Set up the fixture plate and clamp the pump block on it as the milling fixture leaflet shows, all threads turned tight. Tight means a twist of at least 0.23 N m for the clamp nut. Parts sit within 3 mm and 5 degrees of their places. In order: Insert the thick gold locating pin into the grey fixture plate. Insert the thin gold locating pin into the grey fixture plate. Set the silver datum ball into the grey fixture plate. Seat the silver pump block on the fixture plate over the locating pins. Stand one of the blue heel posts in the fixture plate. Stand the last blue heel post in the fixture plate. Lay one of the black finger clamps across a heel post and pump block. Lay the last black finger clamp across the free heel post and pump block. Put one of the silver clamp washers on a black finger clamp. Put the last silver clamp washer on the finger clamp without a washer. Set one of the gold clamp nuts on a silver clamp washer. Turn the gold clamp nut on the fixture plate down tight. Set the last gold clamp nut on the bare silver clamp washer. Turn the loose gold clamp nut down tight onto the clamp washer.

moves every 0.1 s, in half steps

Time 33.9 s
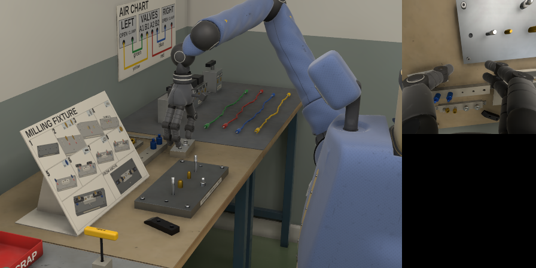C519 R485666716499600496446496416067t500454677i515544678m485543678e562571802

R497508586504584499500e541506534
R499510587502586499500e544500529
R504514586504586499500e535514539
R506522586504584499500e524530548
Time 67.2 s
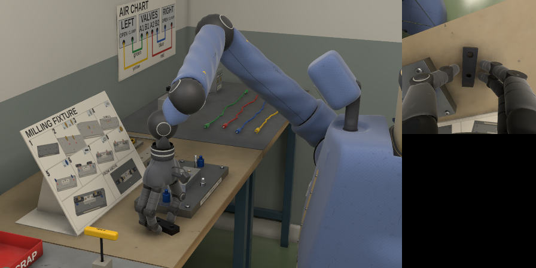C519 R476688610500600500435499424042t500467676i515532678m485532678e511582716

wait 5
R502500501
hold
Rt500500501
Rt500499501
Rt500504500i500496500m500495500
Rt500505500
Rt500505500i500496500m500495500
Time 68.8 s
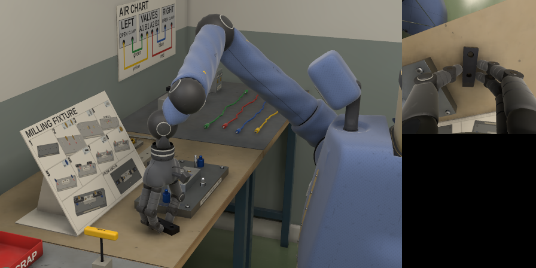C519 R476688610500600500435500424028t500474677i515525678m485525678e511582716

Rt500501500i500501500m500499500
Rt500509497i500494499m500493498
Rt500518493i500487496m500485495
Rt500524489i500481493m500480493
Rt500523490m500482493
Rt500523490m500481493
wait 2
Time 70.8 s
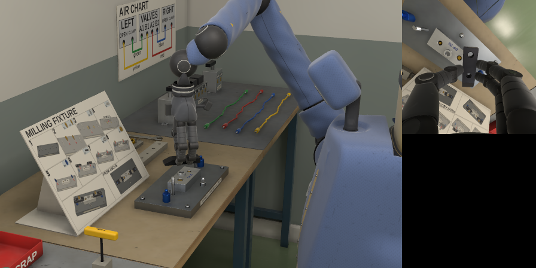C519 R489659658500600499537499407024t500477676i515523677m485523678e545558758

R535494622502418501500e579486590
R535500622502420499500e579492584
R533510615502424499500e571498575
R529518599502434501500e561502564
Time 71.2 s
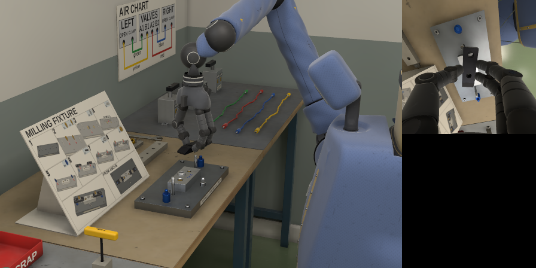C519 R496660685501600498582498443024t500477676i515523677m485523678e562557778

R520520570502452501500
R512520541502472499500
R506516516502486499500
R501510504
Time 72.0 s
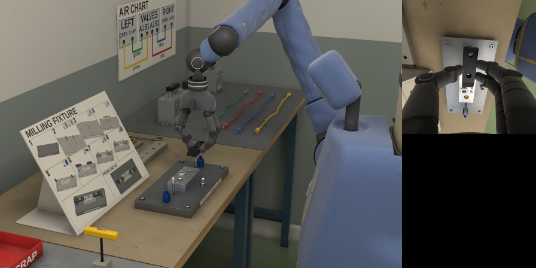C519 R498665696501600500594499466024t500477676i515523677m485523678e566559786

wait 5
R501496496
hold
hold
hold
R501506498
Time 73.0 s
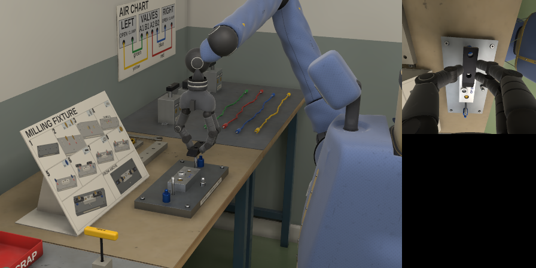C519 R498665696501600500594499466024t500477676i515523677m485523678e566558786

R501514496501498498500
R501518496
R501518498
R502520499e490508506
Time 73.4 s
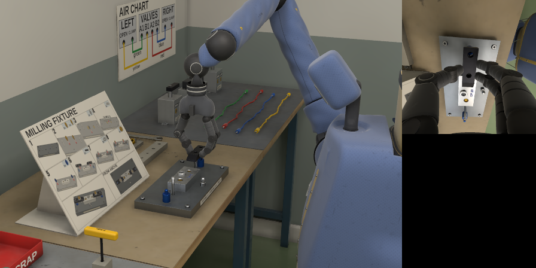C519 R498670696502600500594498467024t500477676i515523677m485523678e563560786

R503524497t500522491i500482493e488508505
R501524496e486510505
R501520498
R502510499
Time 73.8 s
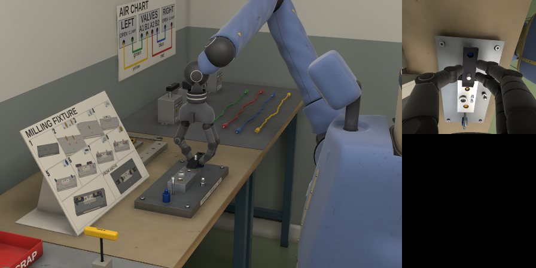C519 R498676696502600500594498467024t500477676i515523677m485523678e560562786

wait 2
R501502498t500517494i500486496m500486496
Rt500506498i500495499m500495499
Rt500499500i500501500m500501500
Rt500498500i500502500m500502500
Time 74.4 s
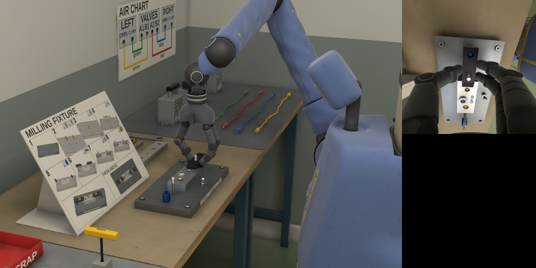C519 R498676696502600500594498467027t500475676i515525678m485524678e560562787

R501502498500502500500t500497500i500503500m500503500
R501496498t500496500i500504500m500504500
R503478497500500500500t500493500i500506500m500506500
R502460499i500504500
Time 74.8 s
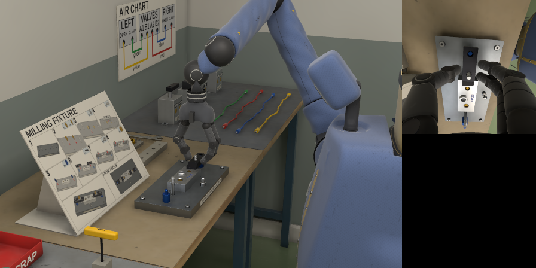C519 R498673695502600499594498466037t500470676i515530678m485529678e561562787

R501452504i500503500
R496454514e530486498
R483462541502504501500e528494512
R470470571502508501500e507520541
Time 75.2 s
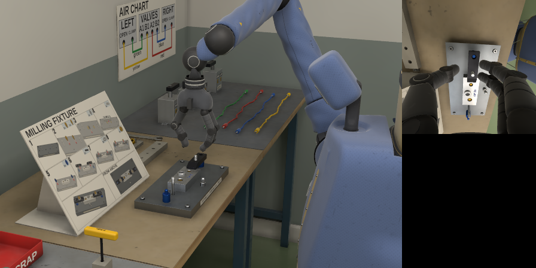C519 R496665702502600500593498465042t500467676i515531678m485532678e567559787

R458480594500512500500e502530552
R446486606500514500500
R438486606502514501500
R432488600504516501500e500506508
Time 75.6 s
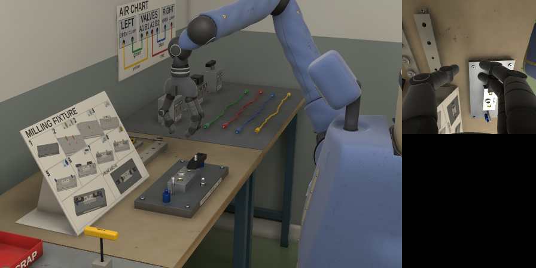C519 R483661724502600498589497455042t500467676i515531678m485532678e568565797

R421494593504518501500e485504496
R412496586504520501500e470506490
R400500572504520501500e456502471
R390502553504520501500e442500455
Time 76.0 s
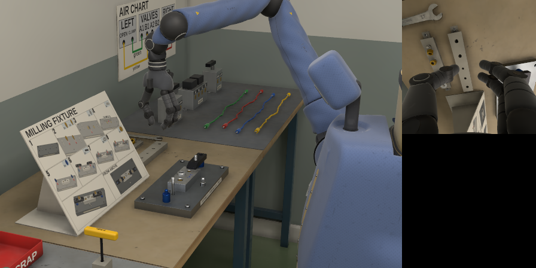C519 R463661741503600498582496443042t500467676i515531678m485532678e563565795

R382506530505522503500e423506446
R377508510505522503500e410516442
R377512487503520503500e399524435
R380516469501520502500e397530429
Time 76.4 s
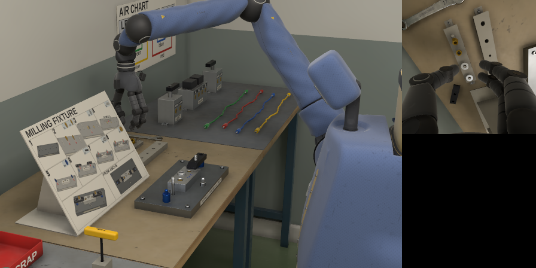C519 R436663742503600499572497431042t500467676i515531678m485532678e545568781

R384520454503518503500
R387522442503516503500
R394526434501514504500
R401532430501514504500
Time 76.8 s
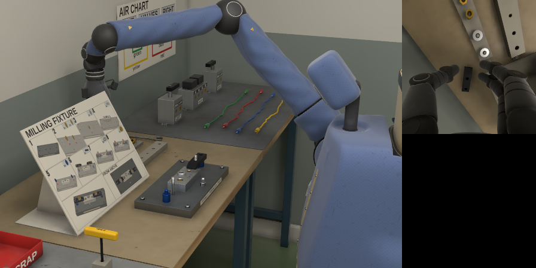C519 R413669730502600499564498423042t500467676i515531678m485532678e524576763

R414540433501512502500
R430544437501510502500
R454540456
R478532475
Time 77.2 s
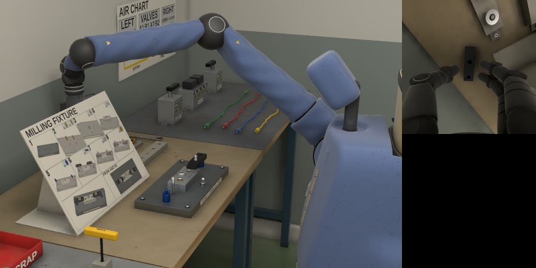C519 R400678719502600500559498419042t500467676i515531678m485532678e510586748

R493520488
R500514494499502502500
R501506496
R501502496
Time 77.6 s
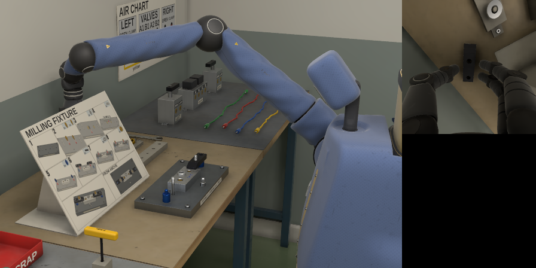C519 R399681718501600499559499419042t500467676i515531678m485532678e508588750

hold
hold
hold
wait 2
R501510498
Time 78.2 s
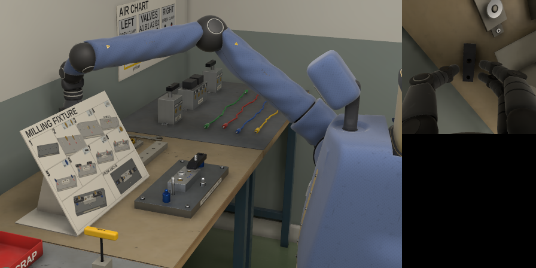C519 R399681718501600499558499419042t500467676i515531678m485532678e508588750

R501524498
R500530500e492514508
R502526499500498500500e492512506
R503514497
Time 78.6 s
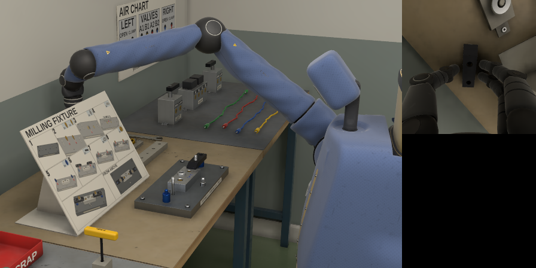C519 R399687718501600499559499419042t500467676i515531678m485532678e508590752

hold
hold
R502498499
Rt500503500i500496500m500496500
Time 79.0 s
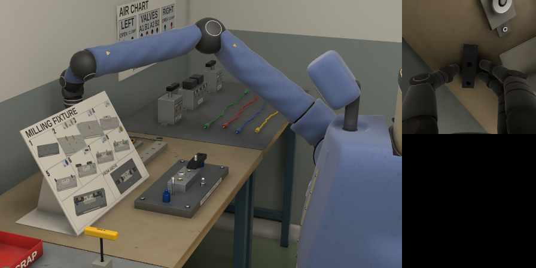C519 R399687718501600499559499419042t500467676i515531678m485532678e507590752

Rt500504500m500495500
Ri500496500m500495500
Rt500504500i500496500m500495500
Rt500504500i500496500m500495500
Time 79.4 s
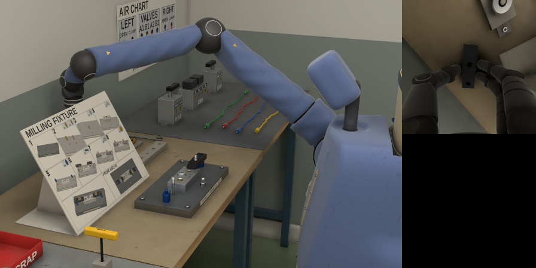C519 R399687718501600499559499419032t500472676i515527678m485526678e507590752

Ri500496500m500495500
Rt500504500i500496500m500499500
Rt500504501i500496501
Rt500504499i500497499m500496499
Rt500512495i500490496m500488496
Rt500520491i500483493m500481493
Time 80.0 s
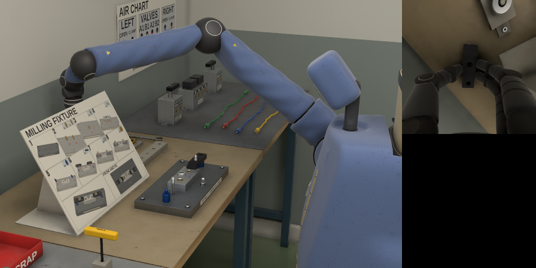C519 R399687718501600499559499419026t500475676i515524678m485524678e507590752

Rt500522491i500482493m500480493
Rt500522491i500482494
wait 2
R504480501
R511462507
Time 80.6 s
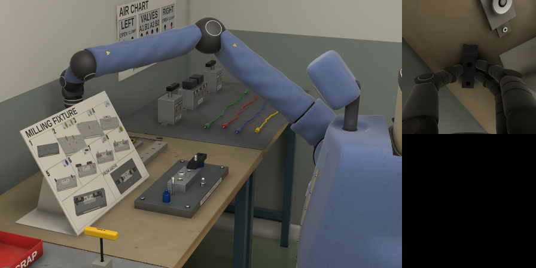C519 R399687719501600499559499419024t500476676i515523678m485523678e508590752

R534446526500496500500
R560440545500492500500
R585442554500488500500
R601450548500486500500
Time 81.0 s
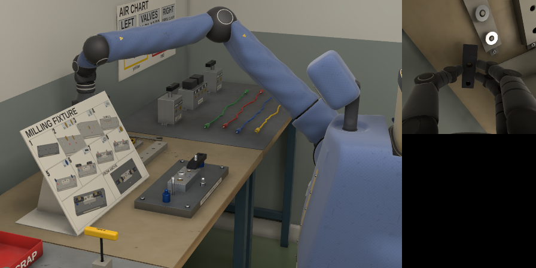C519 R411676728501600499563499423024t500476676i515523678m485523678e519581762

R613456533500484500500e587454575
R620462516501484498500e587458567
R622466494501482498500e582464555
R619470472501480498500e575470545
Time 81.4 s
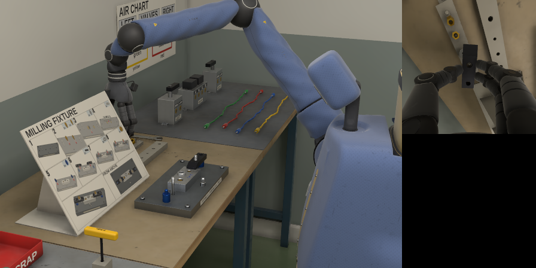C519 R435668732500600500572500431024t500476676i515523678m485522678e539571779

R613474450501480498500e560474531
R606478431499482496500e547478517
R594482414499482496500e532482503
R584484403499482498500e519484491
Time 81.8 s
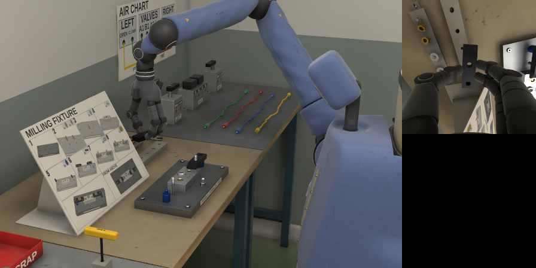C519 R458665720500600500581500442024t500476676i515523678m485523678e551566784

R573484391499484498500e506484479
R564488385499484498500e492488467
R551490379499484498500e482490458
R544490377499486498500e474490450
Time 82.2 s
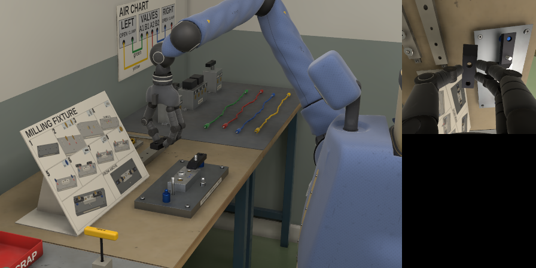C519 R472663697500600500588500452024t500476676i515523678m485523678e551562777

R536492373499488498500e468492442
R531494370498488499500e464494434
R521496369498488499500e460496425
R514498371498490499500e457500420
